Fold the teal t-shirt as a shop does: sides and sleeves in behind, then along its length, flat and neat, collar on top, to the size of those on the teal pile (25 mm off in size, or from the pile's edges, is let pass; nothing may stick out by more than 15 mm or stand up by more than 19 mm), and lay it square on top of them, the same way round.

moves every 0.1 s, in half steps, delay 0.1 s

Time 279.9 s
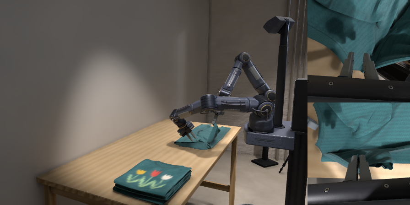C509 R609618718468595503541511591003e666501745 L570641697558578523572437529018e581565627

L485508560501512498500
L495510557501514498494
L507510549500512500500
L516508544500510500500
L519510541500508500500
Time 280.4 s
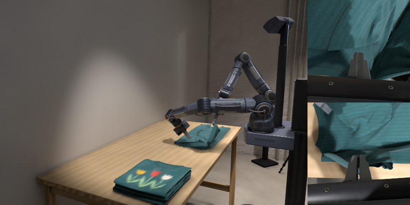C509 R609619718468595503541511591003e666501745 L567644712562576516574436519000e580573647

L520512539500508500500
L519510533499508502500
L518512525
L514518514502502501500
L510522503
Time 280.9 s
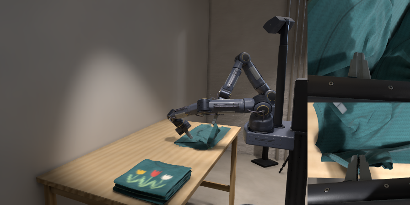C509 R609618718468595503541511591003e666501745 L571647722563577511575436515000e581576658

L510518500e500522500
L513510503e500514497
L520504503
L523500503
L526498503
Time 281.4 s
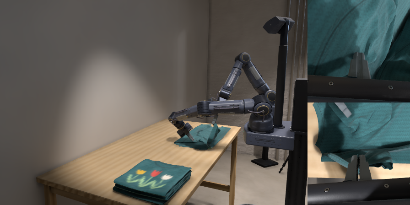C509 R609619718468595503541511591003e666501745 L574651722563577512575436514000e581578656

L525498504
L526498506
L526498506
L526498503
L526498503
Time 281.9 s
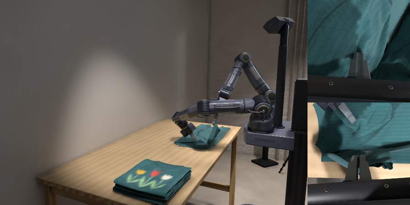C509 R609618718468595503541511591003e666501745 L581651724563577512575436514000e580576654

L525498504
L525498504
L525498504
L526498506
L527498504
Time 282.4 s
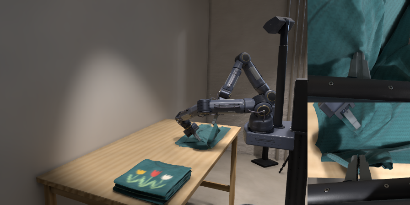C509 R609618718468595503541511591003e666501745 L587651725563577512575436514000e580575652

L526498503
L525498504
L525500504
L526500506
L520498503
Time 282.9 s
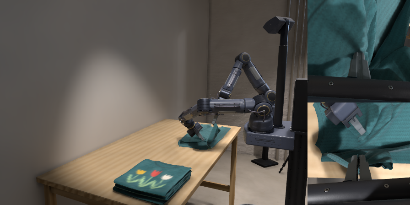C509 R609618718468595503541511591003e666501745 L594651726563577512575436514000e580574651

L512498502
hold
hold
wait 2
L494498498
L485498496
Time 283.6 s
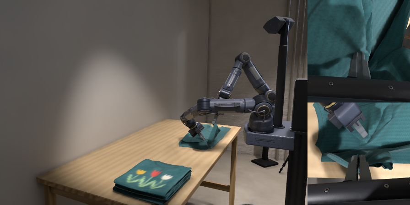C509 R609618718468595503541511591003e666501745 L596651726563577512575436514000e580573651

L480498497
L478500495
L478500495
L481498495
L480498497
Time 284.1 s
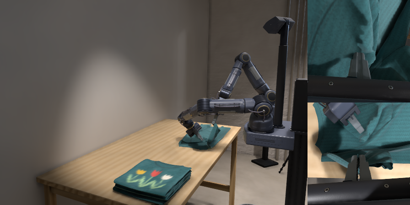C509 R609618718468595503541511591003e666501745 L590651725563576512575436514000e580574652

L481498495
L478500495
L480500497e501514508
L480498497
L482496493500500500510
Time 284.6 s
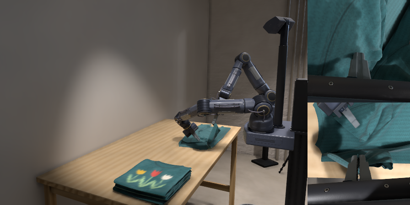C509 R609618718468595503541511591003e666501745 L584651724563576512575436514000e580576653

L488486496500496500509
L497474495500494500515
L499466494500492500500
L501468493500492500509
L503478490499490502500
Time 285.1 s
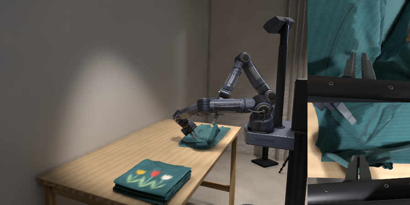C509 R609618718468595503540511591003e666501745 L581646723563576515574435517014e580572650

L507490485500488500507
L512494479500484500500
L512494476500482500506
L513494474500482500500
L512494476500484500504
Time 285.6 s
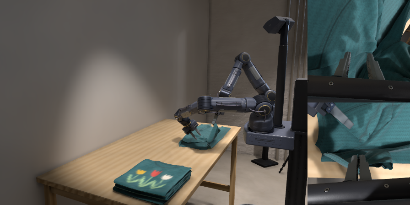C509 R609618718468595503541511591003e666501745 L583644718560577523572436527032e579567638

L510494478500486500500
L509494482500488500500e503500464
L506496489500492500500e502502478
L502498497
hold
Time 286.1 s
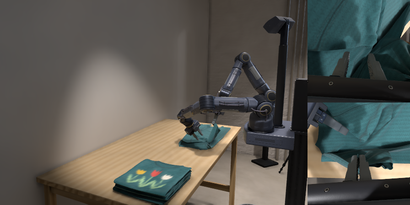C509 R609618718468595503541511591003e666501745 L585643713557577529568436535036e580566631

hold
hold
R507500498 L507500501500496500500
R511500499 L513502503500490500500
R517502498499500502500 L516504503500486500500
R520502498 L517504504500486500497
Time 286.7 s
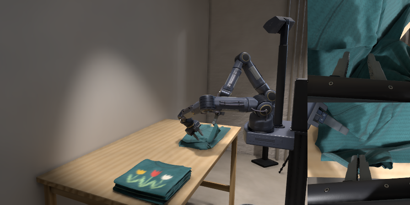C509 R610619718468595503541511591003e666501745 L586643714556577531567436537036e580566629

R521502499497500500500 L519504505500484500500
R523502500 L521506506500482500500
R523504500497500500500 L522506505500482500500
R520504498 L523506503500482500500
R518502499499500502500 L522506505500480500500
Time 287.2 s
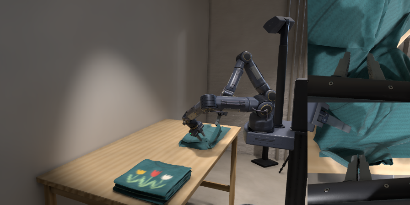C509 R615620717467594501540513591003e669499743 L590645715551577539560436547033e581564625

R516500500 L521506506502480501500
R511500499 L520504503502482501497
L519504502500486500500
L516504503500488500500
L512502504500488500500
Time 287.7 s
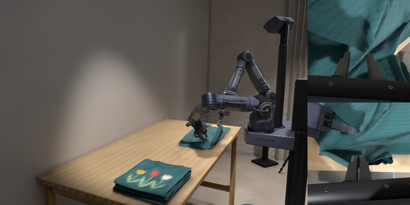C509 R618620717466594501540513591003e670498742 L596647716544576547552436556033e582561622

L509500502
hold
hold
hold
hold
hold
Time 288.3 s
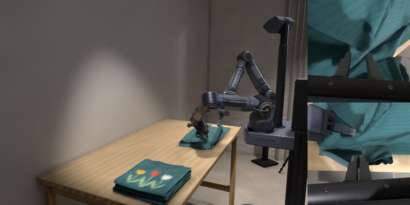C509 R617620717467594501540513591003e670498742 L597647716542576549549435559030e582560622

hold
L494492495499494502500
L483486489498486503503
L476480486496480502500
L474480484496478502504
L470484483498476503500e512476479
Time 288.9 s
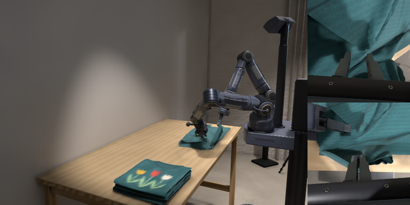C509 R617620717466594501540513591003e670498742 L593644714535578552543437565034e583556620

L464488484498476503500
L461492484497476500500
L457494486497474500503
L456496488496474502500
L453496488498474503500
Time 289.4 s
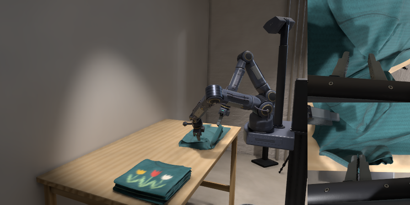C509 R617620717466594501540513591003e670498742 L581642709520580556526440576037e586549615

L455496492499474502500
L452498492497472500500
L454500497497472500500
L457504499499470502503
L460508499499470502500
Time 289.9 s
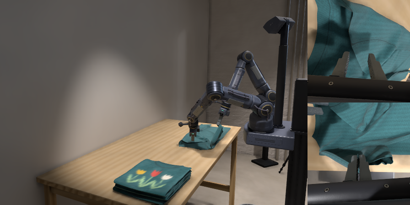C509 R617620717466594501540513591003e670498742 L569642708507581558508442581037e587545616

L463508501497472500500
L466508501497476500500
L473506502499480502500
L484504500
hold
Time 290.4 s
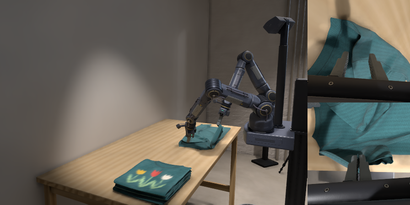C509 R617620717467594501540513591003e670498742 L560645708494582557491443581040e587542622

hold
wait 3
L505506504
L505516507500498500500
L502520507
L503518505
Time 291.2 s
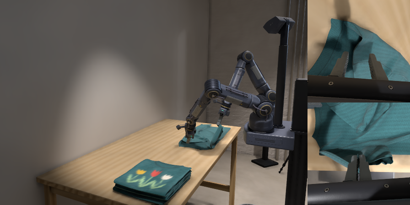C509 R617620717466594501540513591003e670498742 L560648709493582557490443581040e586544624

L504510508
L502502510
L502500514
L502500517
L502500517
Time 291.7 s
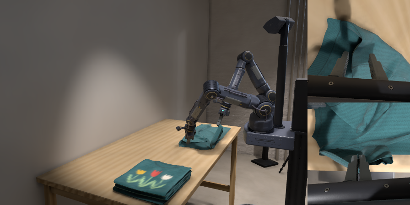C509 R617620717466594501540513591003e670498742 L560649712493582557490443581040e585545627

L500500516
L502500514
L501500511500500500494
L502500504
L502500497500500500488
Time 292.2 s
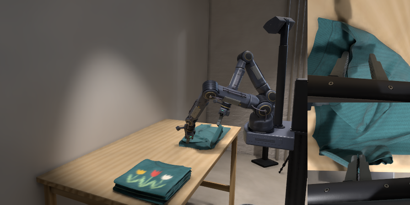C509 R617620717467594501540513591003e670498742 L560650715493582557490443581040e584545631

L502502494
L502502494500500500482
L504504495
L505504494500500500476
L504504495
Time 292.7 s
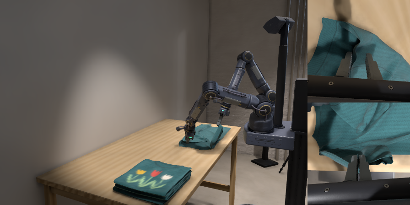C509 R617620717467594501540513591003e670498742 L560651713493582557490443581016e584546629

L502502494500500500494
L502502494
L504502495499500502495
L504502495499500502495
L504502495
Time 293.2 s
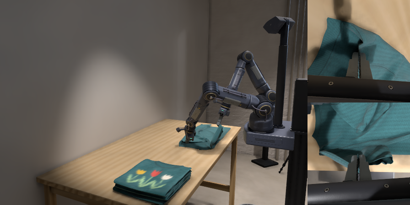C509 R617620717467594501540513591003e670498742 L560652712493582557490443582002e584547628

hold
hold
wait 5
L496488499500504500500
L488478498500506500500
L481470498500506500500
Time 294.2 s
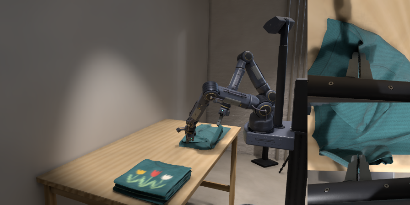C509 R617620717467594501540513591003e670498742 L560651712493582557491443582002e584547628

L480468499500506500500e502506478
L477474500500506500500e499512482
L476478501500506500500e499514489
L475482503500508500500e498512496
L475484503500508500500e497514498
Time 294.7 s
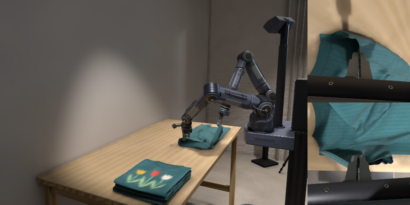C509 R617620717467594501540513591003e670498742 L553644711497582557496443582002e584549623

L473486504502508501500
L473492504500506500500
L472494506500506500500
L475498506500508500500
L478500505502508501500
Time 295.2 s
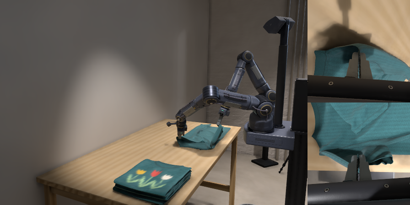C509 R617620717466594501540513591003e670498742 L546642712501582557500443582002e583553623

L479500504499506502500
L482500503499504502500
L486500504500504500500
hold
hold
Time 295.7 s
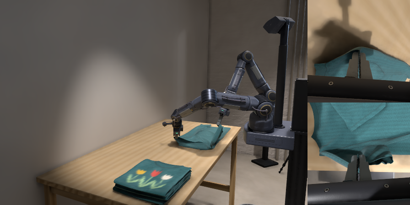C509 R617620717467594501540513591003e670498742 L540643713504582557505443582002e582558626

hold
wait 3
L502502501
L502506501502502501500
L502512501
L503514500503500500500
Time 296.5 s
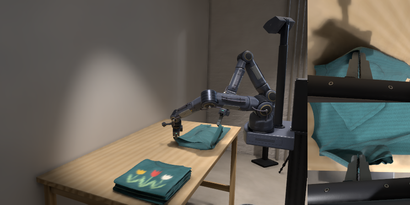C509 R617620717466594501540513591003e670498742 L540644714504582557506442582002e582558626

L503516500504500501500
L503516500504500501500
L503516502503500500500
L503514502503500500500
L503512500503500500500
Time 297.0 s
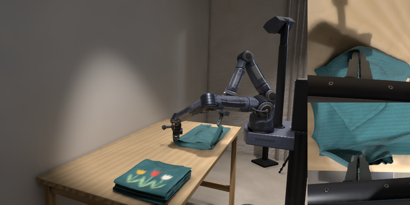C509 R617620717467594501540513591003e670498742 L540649714504580560506440580002e581564625

L503510500503500500508
L502502504
L502496507500500500518
L504492508
L502490507
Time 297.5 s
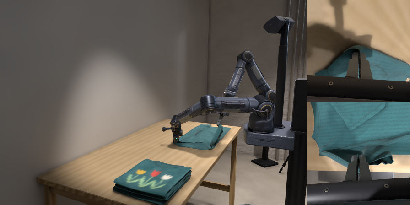C509 R617620717467594501540513591003e670498742 L540650714505579561506439579011e581565625

hold
L503496502
hold
L502498501
hold
